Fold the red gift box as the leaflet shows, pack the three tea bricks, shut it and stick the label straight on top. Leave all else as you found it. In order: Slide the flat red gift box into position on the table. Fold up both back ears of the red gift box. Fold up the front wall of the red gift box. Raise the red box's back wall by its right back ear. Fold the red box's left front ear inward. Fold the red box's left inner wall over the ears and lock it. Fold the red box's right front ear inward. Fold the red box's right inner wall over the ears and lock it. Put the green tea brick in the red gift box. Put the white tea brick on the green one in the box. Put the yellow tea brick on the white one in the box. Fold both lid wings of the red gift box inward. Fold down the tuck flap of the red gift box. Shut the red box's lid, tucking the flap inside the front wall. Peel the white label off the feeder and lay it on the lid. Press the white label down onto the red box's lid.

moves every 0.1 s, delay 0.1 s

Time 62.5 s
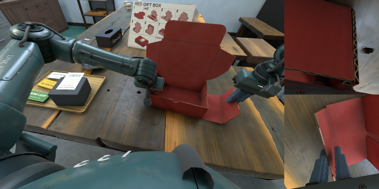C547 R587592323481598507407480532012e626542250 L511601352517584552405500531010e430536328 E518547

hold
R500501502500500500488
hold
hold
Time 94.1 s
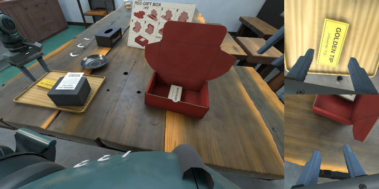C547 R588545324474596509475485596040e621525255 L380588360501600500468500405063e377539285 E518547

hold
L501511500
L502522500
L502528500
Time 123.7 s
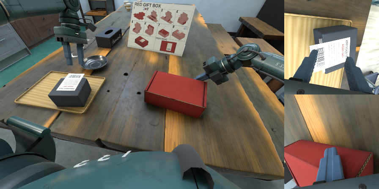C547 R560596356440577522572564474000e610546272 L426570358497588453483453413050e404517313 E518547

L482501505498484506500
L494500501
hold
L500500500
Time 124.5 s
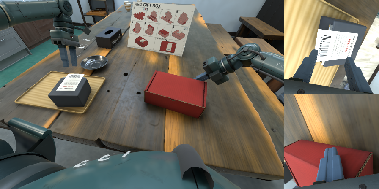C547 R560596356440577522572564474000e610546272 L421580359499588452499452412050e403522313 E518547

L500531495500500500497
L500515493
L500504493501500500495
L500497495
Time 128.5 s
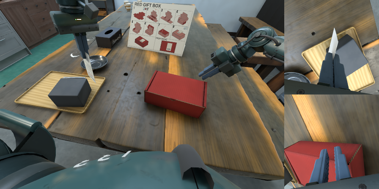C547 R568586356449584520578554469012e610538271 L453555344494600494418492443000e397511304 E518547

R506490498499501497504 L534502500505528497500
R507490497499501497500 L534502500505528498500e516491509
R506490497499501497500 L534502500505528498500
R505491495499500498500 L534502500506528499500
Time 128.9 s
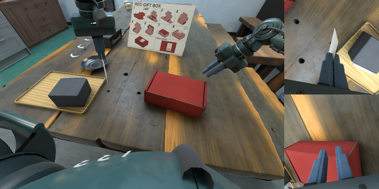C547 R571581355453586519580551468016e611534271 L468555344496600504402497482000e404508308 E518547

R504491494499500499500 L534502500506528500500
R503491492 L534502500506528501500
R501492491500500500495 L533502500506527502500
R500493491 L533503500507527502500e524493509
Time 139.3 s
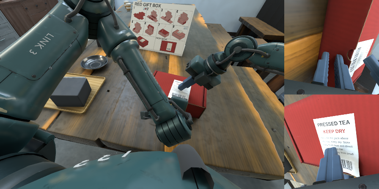C547 R538584340451585520578553468000e611533270 L533595320530561573524421557012e473516321 E518547

R505501541
R503506527
R500511510
R496509492
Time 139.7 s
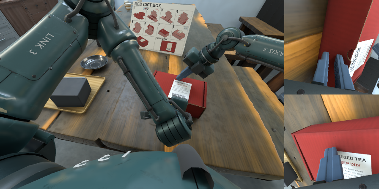C547 R539586351451585519578553468000e605535276 L533595320530561573524421557012e473516321 E518547

R493506480
R489507473e510494491
R488507471
R487507469
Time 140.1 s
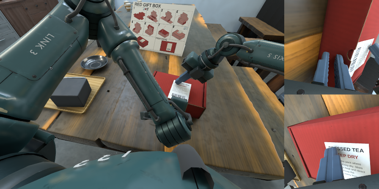C547 R536587344451584522578554468000e609533272 L533595319530562573524421557012e474516321 E518547

R487507469
R487507469
R489506472
R497499486
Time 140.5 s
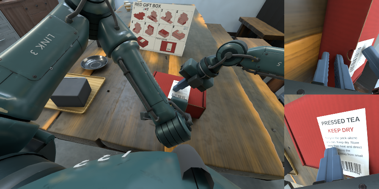C547 R532587333451584522578554468000e612531269 L533595319530562573524421557012e474516321 E518547

R509493503
R523491519
R533495527
R536500530
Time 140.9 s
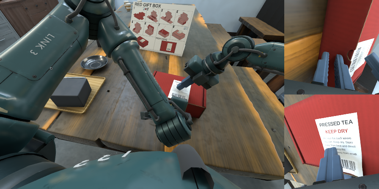C547 R541585339451585520578553468000e613533268 L533595320530561573524421557012e473516321 E518547

R535502528
R523506517
R511511505
R500509492
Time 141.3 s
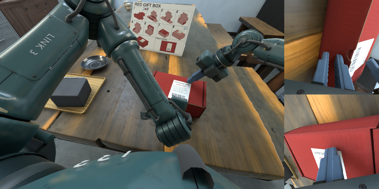C547 R551587347450585520578553468000e612536269 L533595320530561573524421557012e473516321 E518547

R494506481
R490507473
R487507470
R487507469e509495488
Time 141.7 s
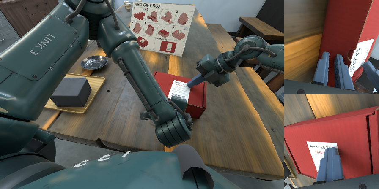C547 R548587339451584522578554468000e616535264 L533595319530562573524421557012e474516321 E518547

R487507470
R487507470
R487507472
R490507480
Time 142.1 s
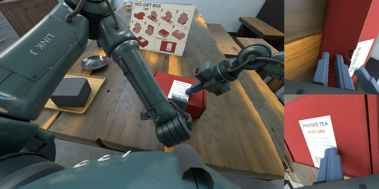C547 R544587329451584523578554468000e620533260 L533595319530562573524421557011e474516321 E518547

hold
hold
R496506492
R496503492497499500514 L500498505500500500508
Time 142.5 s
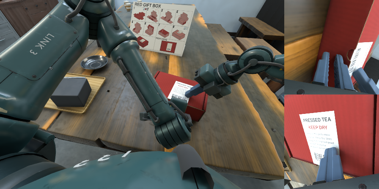C547 R544587328451584523578554468000e620532259 L533595318530562573524421557011e474516321 E518547

R499490492 L490484503497500501500e482483500
R505475493497498498528 L478466503495499502517e462469500
R518469494496499495500 L466461507490499503500e438466499
R531473495496500492540 L458469514486500505517e422474497
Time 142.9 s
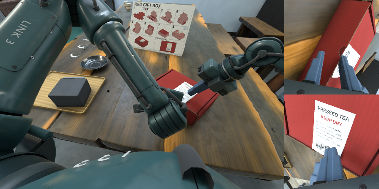C547 R547579325454587519580549467000e620528258 L524584320527569567526427564032e458506321 E518547

R539476496496500491540 L455471519485500506500e416481491
R541477495496500490540 L455471519485500506516e420489484
R541478495495500490540 L456471519484500506500
R541478495495500490540 L456471519484500506517
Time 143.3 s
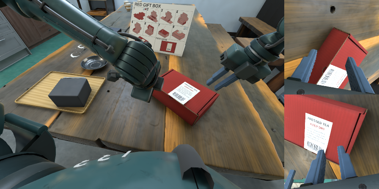C547 R564569323467593514586536465032e622522252 L504572328521584550532446578057e424501315 E518547

R541478495496500489538 L456471519485500507500
R539479495496500490500 L459472518486500506500
R525487497497500494500 L474482512491500504500
R509496499 L490495504
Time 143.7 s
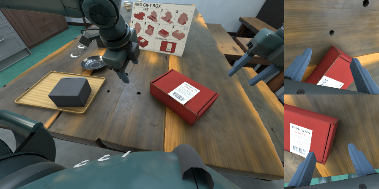C547 R579561321479597508590523463068e623518249 L488561335515593533535464586070e406505308 E518547

L499500501
hold
hold
hold
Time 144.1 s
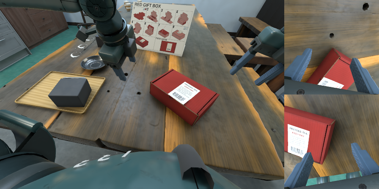C547 R579561321479597508590523463070e623518249 L488561335514593533535464586070e406505308 E518547

hold
L500501500
hold
hold
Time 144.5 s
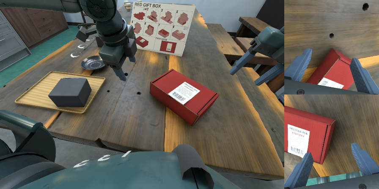C547 R579561321479597508590523463070e622518249 L488561335513593533535464586070e406505308 E518547

hold
R491507509500488499503
R481513517500477499500
R477516521500472499500
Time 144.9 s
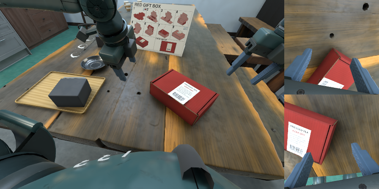C547 R575563325479598505595522478073e620519255 L488561335513593533535464586070e406505308 E518547

R478515520500471499500e479503531
R479515520500472500500
R478515520500472500504
R478515520501472499500
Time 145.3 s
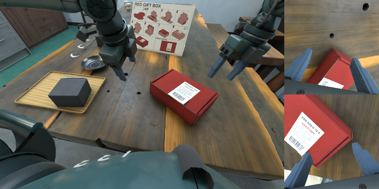C547 R566570333479598495596522519077e610521268 L488561335513593533535464586070e406505308 E518547

R478516520501471499500
R479517520501471500500
R481520519500473500500
R486528514500481499500
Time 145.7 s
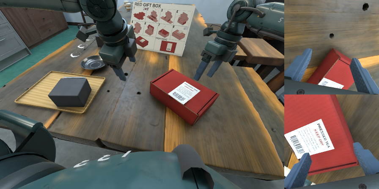C547 R557577342483598488579521557077e597526280 L488561335513593533535464586070e406505308 E518547

R493533507501490499500
R498522502501496500500
R500508501
L500500500
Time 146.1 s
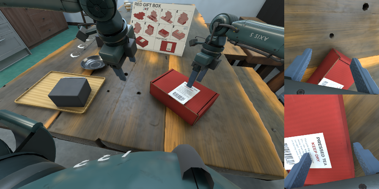C547 R555586344485598486574520565077e595531283 L488561335513593533535464586070e406505308 E518547

hold
R500501500500501500497
R500506499500500501497
R500512498499500501500
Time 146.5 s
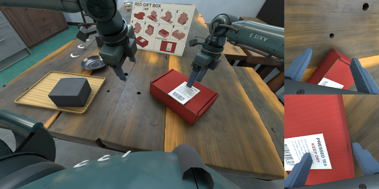C547 R555587343484598487574521564074e595531283 L488561335513593533535464586070e407505308 E518547

R501512499
R500507500
R499506500
R499507499
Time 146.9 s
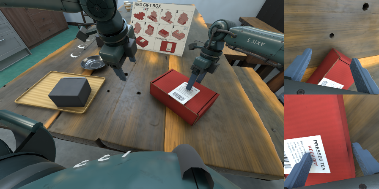C547 R555590343483598486574522564074e595533283 L488561335513593533535464586070e407505308 E518547

R499508499500500500500
hold
hold
R499507499499500500492
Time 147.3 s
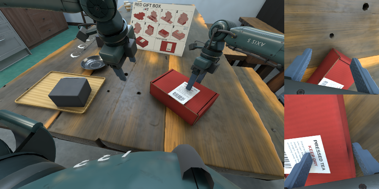C547 R555590343482597485573523564073e595533283 L488561335513593533535464586070e407505308 E518547

R499507499498500501486
R501507501499500501500
R502508502499500501489
R503508502498500501500
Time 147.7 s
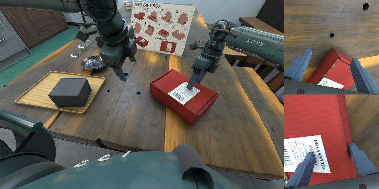C547 R555590344479596483573527563058e594534283 L488561335513593533535464586070e407505308 E518547

R502508502498499502491
R503508502498500502500
R502508502498500501500
R502508501499500500500
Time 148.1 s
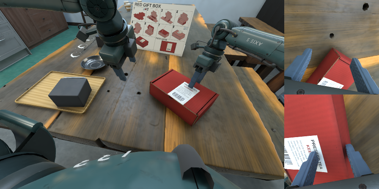C547 R556590344475594478571533562051e592536285 L488561335513593533535464586070e407505308 E518547

hold
R501508501501500499500
hold
hold
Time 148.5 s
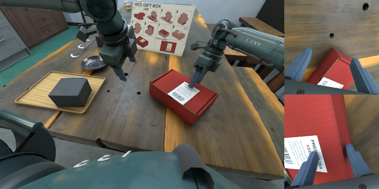C547 R556590344474594478571534562051e592536285 L488561335514593533535464586070e407505308 E518547

R501497501503500496503
R500487501506500493489
R495482501507500492500
R492484499507500492478
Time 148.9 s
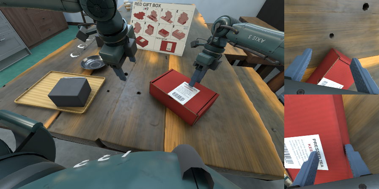C547 R555586344481597484573525564040e593532283 L488561335513593533535464586070e406505308 E518547

R489492499507500492500
R488498499507500493482
R487501498506500494500
R487502498505500494482
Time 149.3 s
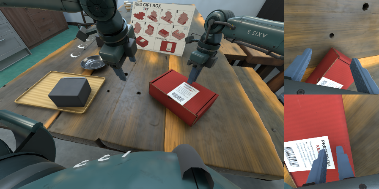C547 R550584343492599493575510565013e593528283 L488561335513593533535464586070e406505308 E518547

R487502499505500494500
R488503499505500494500e494491501
R493506499
R498509499
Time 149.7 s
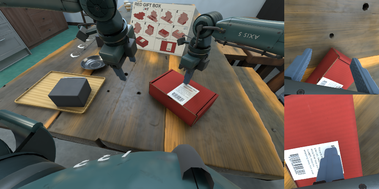C547 R546585343500600500575500566000e591525283 L488561335513593533535464586070e407505308 E518547

R500511500500500500500
R500510500
R500507500
R499505499
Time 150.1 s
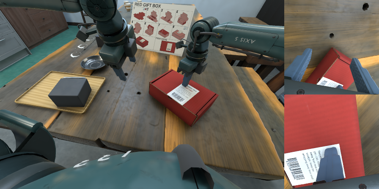C547 R546588343500600500576500566000e591526284 L488561335513593533535464586070e407505308 E518547

R497500497
R492495494
R484496487
R478500482
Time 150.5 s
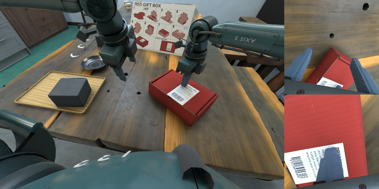C547 R542587340500600500575500566000e591525283 L488561335513593533535464586070e406505308 E518547

R484507487
R494509496
R500507500
R500505499
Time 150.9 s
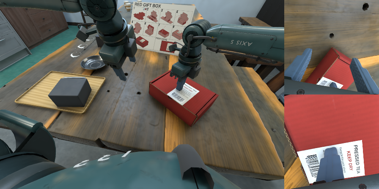C547 R538588337500600500576500566000e591525284 L488561335513593533535464586070e407505308 E518547

R497500498
R493495494
R484496487
R479500483
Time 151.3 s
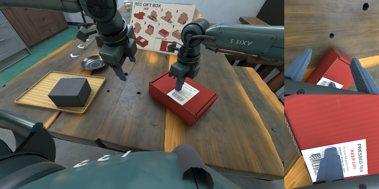C547 R535587334500600500575500566000e590524284 L488561335513593533535464586070e406505308 E518547

R485507488
R495509496
R500507499
hold
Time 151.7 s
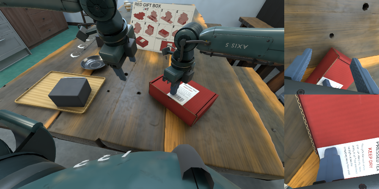C547 R531588331500600500575500566000e589524285 L488561335513593533535464586070e407505308 E518547

R502500498
R504495495
R509496490
R512500486
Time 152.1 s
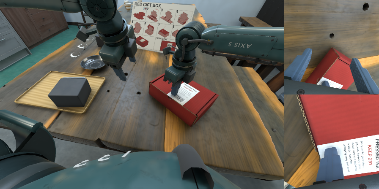C547 R533587329500600500575500566000e592524283 L488561335513593533535464586070e407505308 E518547

R509506490
R504509497
R501507500
R501505500
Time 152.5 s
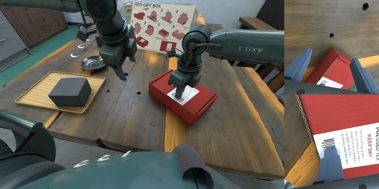C547 R535588327500600500575500566000e595524282 L488561335514593533535464586070e407505308 E518547

R503500502
R507495506
R516495513
R521499517
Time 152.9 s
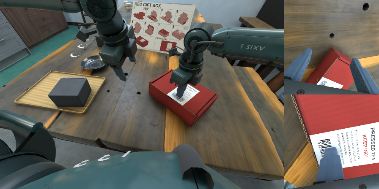C547 R539587329500600500575500566000e595524281 L488561335513593533535464586070e407505308 E518547

R516506512
R506509505
R500506501
R501505501
